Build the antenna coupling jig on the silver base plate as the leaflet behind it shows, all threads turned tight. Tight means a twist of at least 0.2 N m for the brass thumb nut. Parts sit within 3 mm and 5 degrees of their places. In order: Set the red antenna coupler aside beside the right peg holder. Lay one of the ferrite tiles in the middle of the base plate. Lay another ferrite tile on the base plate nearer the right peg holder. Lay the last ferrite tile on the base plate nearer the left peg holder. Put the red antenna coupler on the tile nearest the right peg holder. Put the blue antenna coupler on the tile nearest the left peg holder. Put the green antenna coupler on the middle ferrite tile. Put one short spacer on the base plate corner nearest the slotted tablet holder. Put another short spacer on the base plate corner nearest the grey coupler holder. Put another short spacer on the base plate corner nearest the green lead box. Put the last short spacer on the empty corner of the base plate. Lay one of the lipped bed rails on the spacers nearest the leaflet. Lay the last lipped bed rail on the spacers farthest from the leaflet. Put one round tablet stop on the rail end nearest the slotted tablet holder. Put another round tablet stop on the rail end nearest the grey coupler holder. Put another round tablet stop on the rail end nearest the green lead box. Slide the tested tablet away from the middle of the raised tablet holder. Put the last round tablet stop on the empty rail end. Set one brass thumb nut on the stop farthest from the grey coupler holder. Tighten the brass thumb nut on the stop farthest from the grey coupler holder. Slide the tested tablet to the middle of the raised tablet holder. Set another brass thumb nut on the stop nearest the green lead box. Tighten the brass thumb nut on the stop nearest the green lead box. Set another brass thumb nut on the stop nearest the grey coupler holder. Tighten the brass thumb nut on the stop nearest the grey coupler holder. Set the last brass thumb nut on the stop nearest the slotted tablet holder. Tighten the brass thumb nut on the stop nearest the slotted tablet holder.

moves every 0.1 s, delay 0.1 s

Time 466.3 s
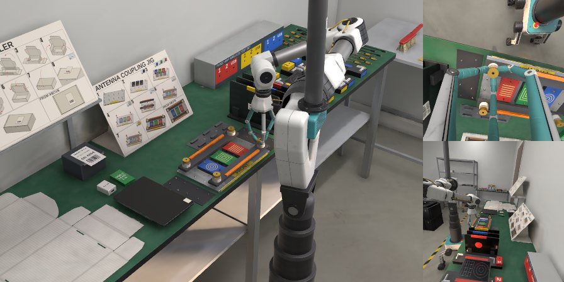C534 R547832749500600500412500453020t500482699i514508699m486508699e628730769

hold
hold
hold
R501498499500476500500t500504499i495496498m504496498
R501498499500451500500t500501500i500500501m500500501
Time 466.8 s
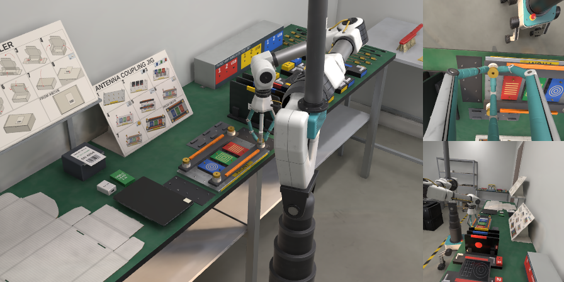C534 R547832749500600500410500457021t500482699i514509699m486508699e628730769

R501499499500431500500t500499500i501500500m499501500
R501499499501424500500t500498500i502500500m499501500
R500499499501422500500t500498500i502499499m499501499e502500499
R500499498500422500500
R500499498500422500500t500501500
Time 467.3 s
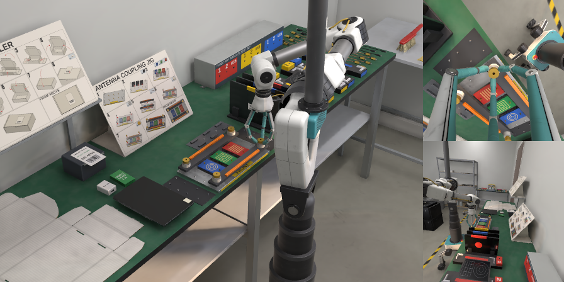C534 R547832749500600500482500402026t500480699i516510699m483509699e628729769

R501499498500422500500t500501500
R500499498500421500500
R500498498500421500500i501501500m499501500
R500498498500421500500
R500499499500422500500t500499500m498501500e503498499
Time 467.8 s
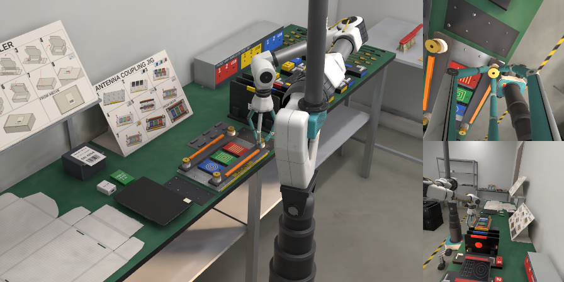C534 R547832749500600500580500440027t500481699i517511699m483510699e628729769

R500499499500422501500
R500499499500422501500
R500499499500421500500t500499500i501500500
R500499498500421500500
R500499498500421500500e502499499
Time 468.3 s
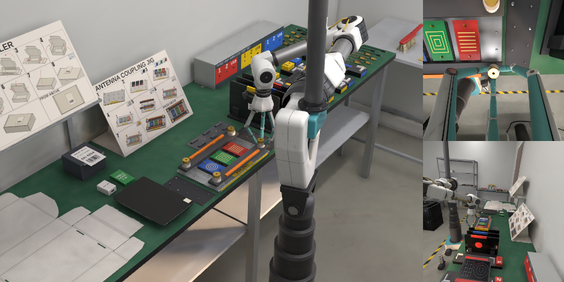C534 R547832749500600500590500545029t500479699i518511699m481511699e628728769

R501499498500422500500
R501499499500422500500
R500498499500422500500
R500499499500421500500
R500499498500421500500e502499499
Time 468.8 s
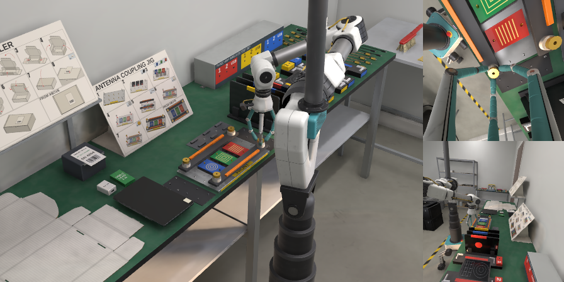C534 R547832749500600500490500599030t500479699i519511699m481511699e628728770

R500499498500421500500
R500499498500422500500t500501500i498499500m502499500
R500498499500422500500t500504500i497498500m504498500
R500499499500430500500i497498500
R501499499500470500500t500503500i497498500m503498500
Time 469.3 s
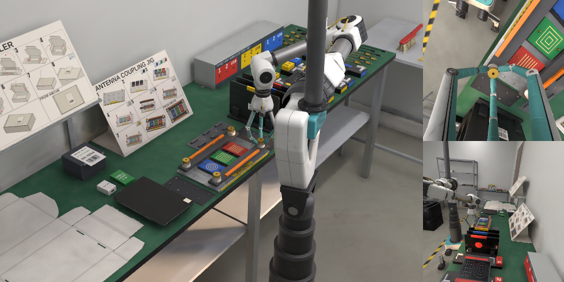C534 R547832749500600500407500537024t500481699i516509699m484509699e627728770

R500499499500518500500t500502499i496498499m504498499
R500499498500556500500t500506498i491495497m510496497e503500499
R500499498500572500500t500505498i493496497m508497497
R500499498500577500500t500506499i492497498m508496498
R500499498500578500500
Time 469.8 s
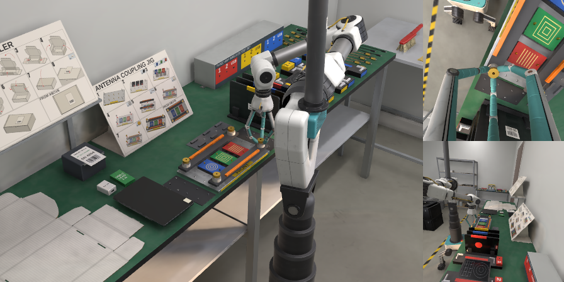C534 R547832749500600500433500575021t500482699i515508699m485509699e628728770

R500498498500579500500m507495498e504501498
R500499499500579500500i491496497
R500499499500579500500
R500499499500579500500
R500499499501579500500
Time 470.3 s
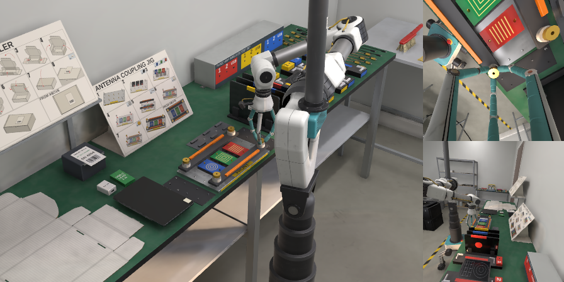C534 R547832749500600499547501588021t500483699i515508699m485508699e628728769

R500499499501579500500
R500499498501578500500
R500499499500578500500e504501498
R500499499500579500500
R500499499500579500500
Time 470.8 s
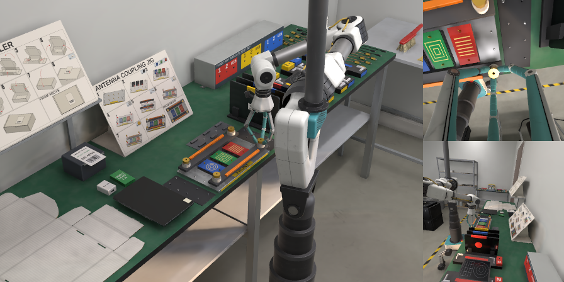C534 R547832749500600500600500498021t500483699i515508699m485508699e628729769

R501499498500579500500
R500499498500579500500
R501499498500579500500
R500499498500579500500
R500499498500578500500i491497497e503501499
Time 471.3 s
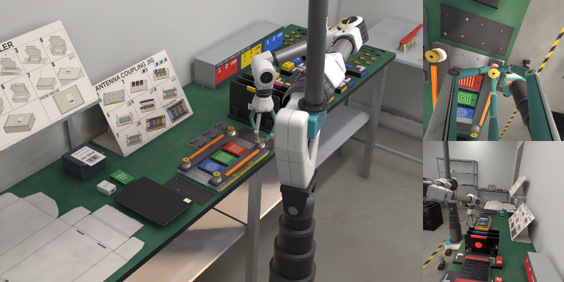C534 R547832749499600500552500415021t500483699i515508699m485508699e628729769

R500499498500578500500
R500499498500578500500
R500499498500579499500
R500499498500579499500
R500499498500571500500t500504499i493498498m506497498
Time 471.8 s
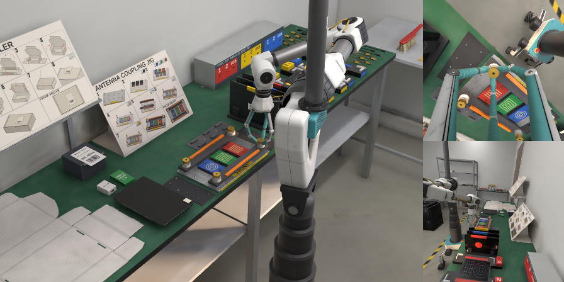C534 R547832749500600500447500415021t500483699i515508699m485508699e628729769

R501499498500530500500t500501499i498499499m502499499e503499498
R501498498500482500500t500499500i501500500m500501500
R500499498500445500500t500499500i501501500m499501500
R500499499500428500500t500498500i502501500m499501500
R500499499500423500500t500498500i502501500m499501500e504499498
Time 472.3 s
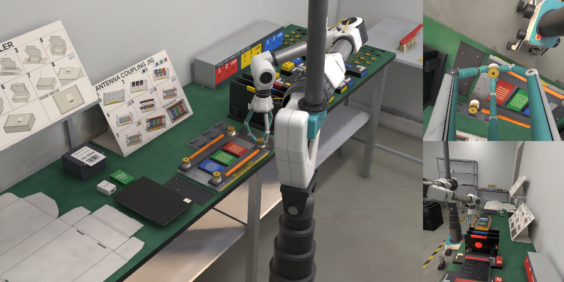C534 R547832749500600500450500413025t500480699i517510699m484509699e628729770

R500498499500422500500
R500498499500421500500m498501500
R501499498500421500500t500499500
R501499498500421500500m499501500
R500499499500421500500i501501500
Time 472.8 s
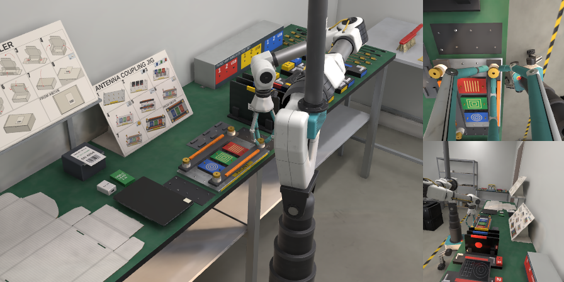C534 R547832749500600500555500417029t500479699i518510699m481510699e628729769

R500499499500421500500
R500499499500422501500e503497498
R500499499500422501500
R500499499500422501500
R500499498500421500500
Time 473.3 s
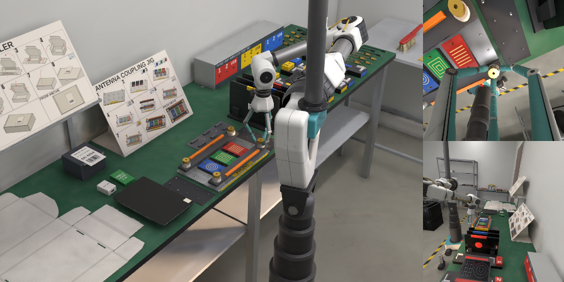C534 R547832749500600500599500512030t500478699i519511699m481510699e628728769

R500499498500421500500e502498499
R500498498500421500500
R501498499500421500500
R501499499500421500500
R500499499500422500500
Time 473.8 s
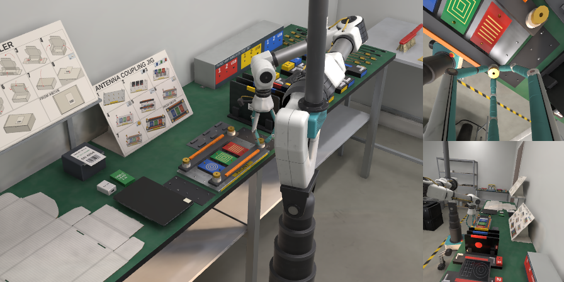C534 R547832749500600500543500590030t500478699i519511699m481510699e628728770

R500499498500422500500e502499499
R500499498500422500500
R500499498500421500500
R500499499500421500500t500502500i498499500m502499500
R500499499500421500500t500504500i497498500m504498500
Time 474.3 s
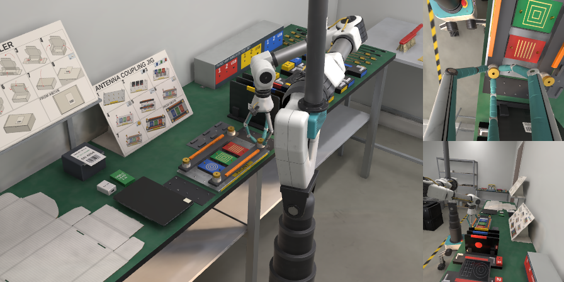C534 R547832749501600500439500579030t500478699i519511699m481510699e627728770

R500499499500425500500t500504500i497498500m504498500e503497499
R500499498500446500500t500503500i497498500
R500498499500470500500t500503499i496498499m505497498
Rt500508497i491495497m510495496
Rt500506498i494496498m509497497
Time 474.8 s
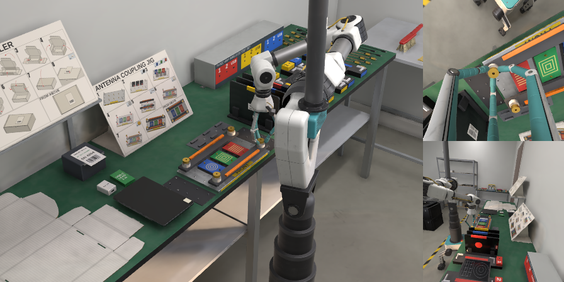C534 R547832749500600500401500512022t500482699i515509699m484508699e627728770

R500499498i494495498
hold
R500499498500513500500
R500498498500536500500m509498498
R500498498500559500500
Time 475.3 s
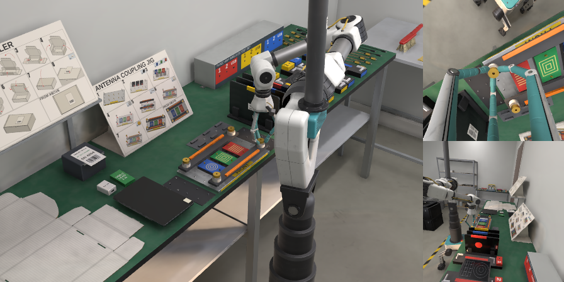C534 R547832749501600500401501517021t500483699i515508699m485508699e627728770

R500498498500572500500
R500499498500577500500t500506498i491496497m509495497e504501498
R500499498500578500500t500507498i489495496m510494496
R500499498501579500500t500508498
R500498498501579500500m511494496
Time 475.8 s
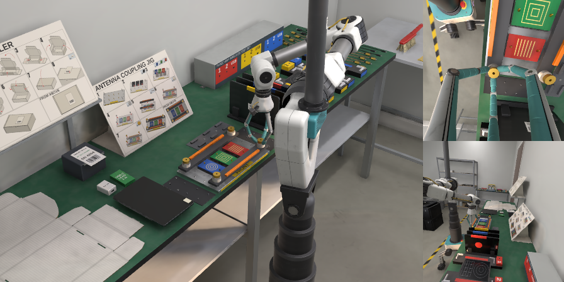C534 R547832749500600499461501592021t500483699i515508699m486508699e628728770

R499498498501579500500t500506498i491496497m509496497
R499498499500578500500t500504499i493497498m507497498
R500499499500578500500e504500498
R500499499500579500500
R500499499501579500500
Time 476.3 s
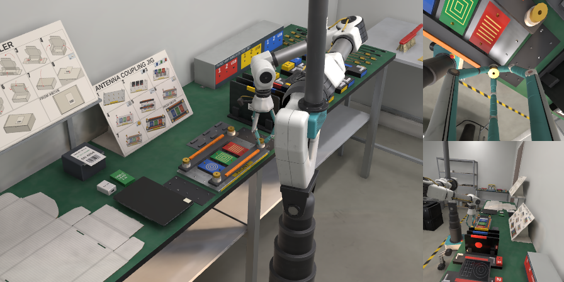C534 R547832749500600499565500576021t500483699i515509699m485509699e628728770

R500499499501579500500
R500499499501578500500
R500499499500578500500
R500499499500579500500e504501498
R500499499500579500500
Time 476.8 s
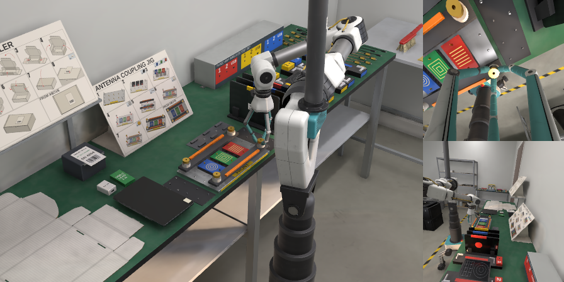C534 R547832749500600500594500466021t500483699i515509699m486509699e628729769

R501498499500579500500
R501498498500579500500
R501499498500579500500
R501499498500578500500
R501499498500578500500
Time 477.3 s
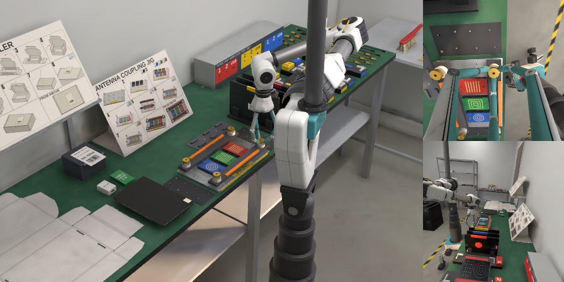C534 R547832749499600500522500402021t500483699i516508699m486509699e628729769

R501499498500578499500e501502500
R500499498500579499500
R500499498500579500500t500505498i491497497m507495497
R500499498500552500500t500503499i496499499m504498499
R501498498500505500500t500501500i500500501m500501500
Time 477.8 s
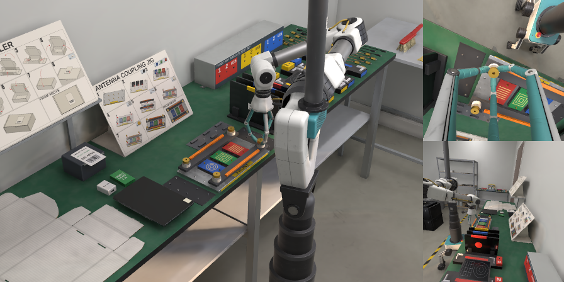C534 R547832749500600500419500441021t500482699i515508699m485508699e628730769

R500498498500461500500t500499500i501501500m499501500
R500499498500434500500t500498500i501501500m499501500e504500498
R500499498500425500500t500497500i502501499m499502500
R500499499500422500500m499501500
R501498499500422500500i501500500
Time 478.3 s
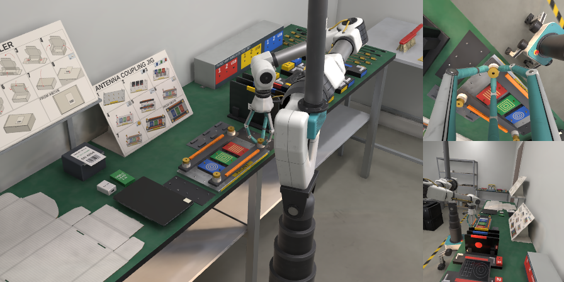C534 R547832749500600500482500402028t500479699i518510699m483510700e628730769

R501499499500421500500m499501500
R500499499500421500500m499501500
R500499499500421500500i501500500
R500499498500422501500i501501500m499500500
R500498498500422501500t500499500e504498498
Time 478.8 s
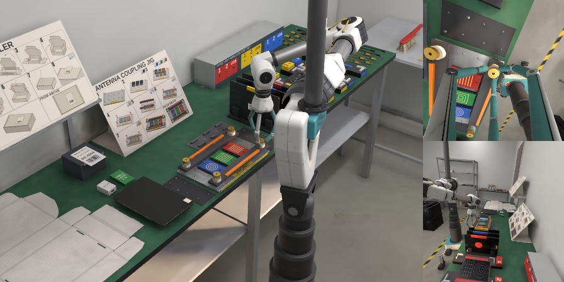C534 R547832749500600500573499432029t500479699i518510699m482511700e628729769

R500498498500421501500
R500499499500421500500
R500499499500421500500
R500499499500421500500
R500499498500421501500
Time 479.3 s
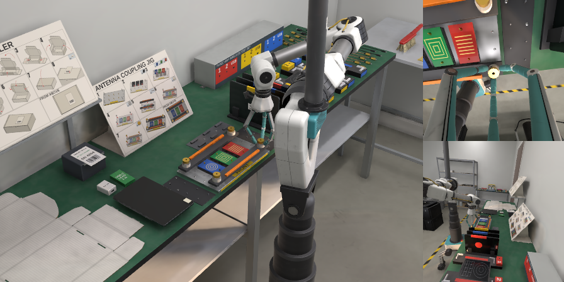C534 R547832749500600499594500535031t500478699i519511699m481511700e628729770

R500499499500422501500e503498498
R501499498500422500500
R501499499500422500500
R500499498500421500500
R500499498500421500500
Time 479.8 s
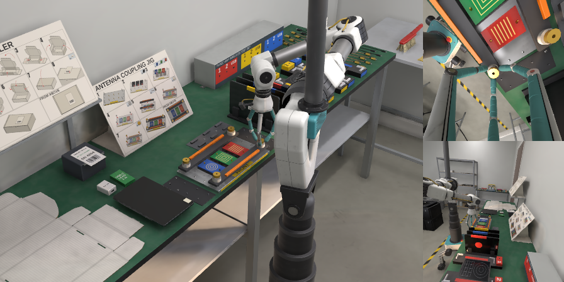C534 R547832749500600500511500599031t500478699i519511699m481511700e628728769

R500499499500421500500
R500498499500421500500e502499499
R500499499500422500500t500504500i496498500m504497500
R500499498500422500500
R500499498500435500500t500504500i496498500m504498500
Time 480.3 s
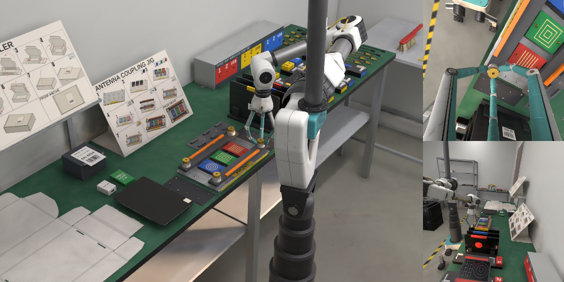C534 R547832749500600500416500554026t500480699i517510699m483509700e627728770

R500499498500458500500t500501500m503499499
Rt500505498i493496498m509496497
Rt500509497i489493496m513494495
Rt500507498i492494497m511496497
Rm511497497
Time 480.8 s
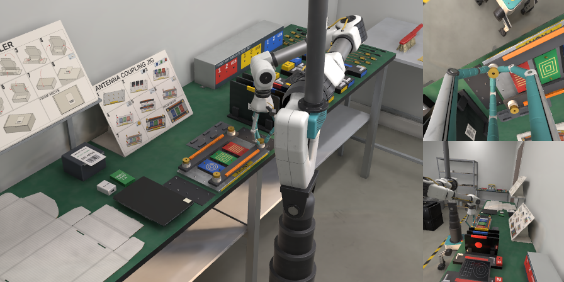C534 R547832749500600500400500510021t500483699i514509699m485507699e627728770

R500498498500503500500t500504499i495496498m509498498
R500498498500522500500
R500498498500545500500m509498497
R500498498500562500500t500505499i493496498m509497497
R500498498500570500500t500506498i491496496m510495496e504500498
R500498498500573500500t500507498i490495496m511494496
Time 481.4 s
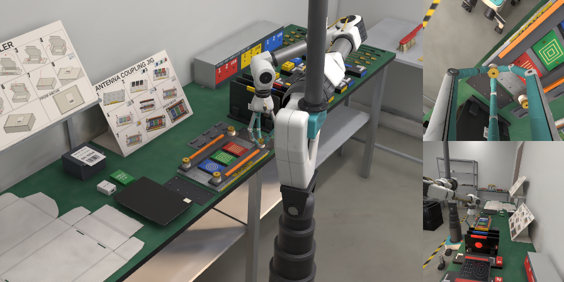C534 R547832749501600500411501546021t500482699i515508699m485509699e627728770

R500498498500573500500t500508498i489495496
R500498498501573500500t500507498
R500498498501573500500
R500498499501573500500t500505498i491495497m509495497
R500498499500573500500t500504499i493497498m507496498e504499498
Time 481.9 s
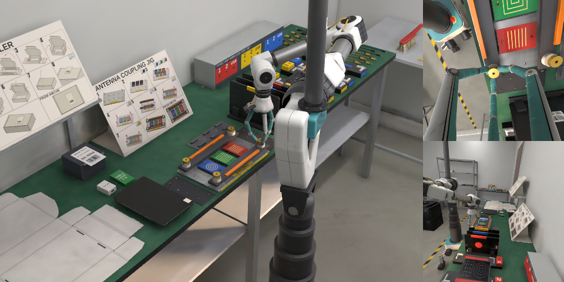C534 R547832749501600500493500600021t500483699i515509699m486508699e627728770

R500498499500573500500
R500498499500573500500
R500499499501573500500
R500499499501573500500
R500499499501573500500e504501498
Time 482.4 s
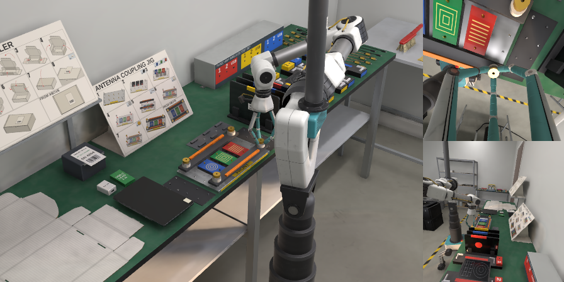C534 R547832749500600499582500558022t500482699i515508699m485508699e628728770

R500498499500573500500
R500498499500573500500
R500498499500573500500
R500499499500573500500
R501499499500573500500
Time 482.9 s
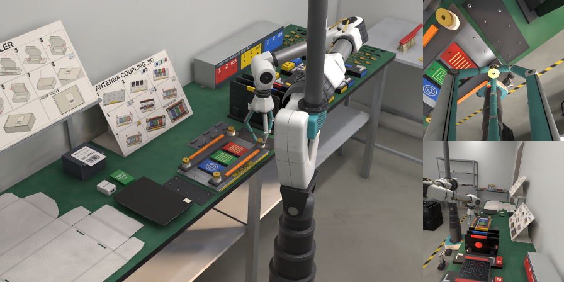C534 R547832749500600500592500460021t500483699i515509699m485509700e628729769

R501498499500573500500
R501498498500573500500e503501498
R501498498500573499500i492498498m507495497
R500499498500573499500
R500499498500573500500i491500498m506493497
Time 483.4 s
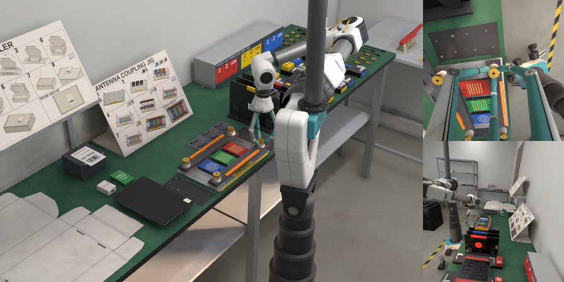C534 R547832749500600500513500401021t500483699i516507699m486510700e629729769

R499499498500573500500i491502498m505491497
R500498499500573500500
R500498499500570500500i489503498m505489497
R500499499500551500500t500506498i489500497m505489497e503503498
Rt500505498i492498497m503489497
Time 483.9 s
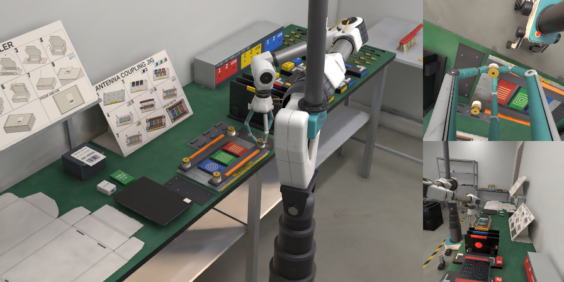C534 R547832749500600500423500437021t500482699i514510699m488511699e628729769

R501499498500511500500t500506498i491497497m503488497
R501498499500495500500t500507498m503487497
hold
Ri491497497
R501499499
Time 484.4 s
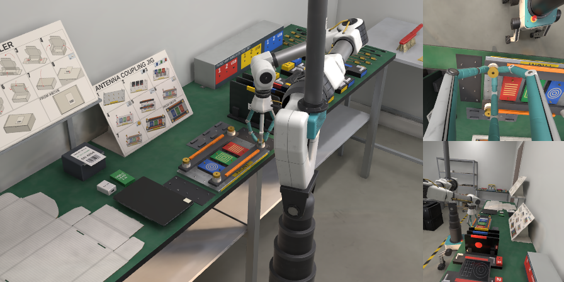C534 R547832749500600500412500453021t500482699i514510699m488510699e629730769

hold
Rt500504499i495498499m502493499
Rt500501500i499500500m500499500
Rt500499500i501501500m499500500
Rt500498500i501501500m498500500
Rt500497500i502501500m498500500
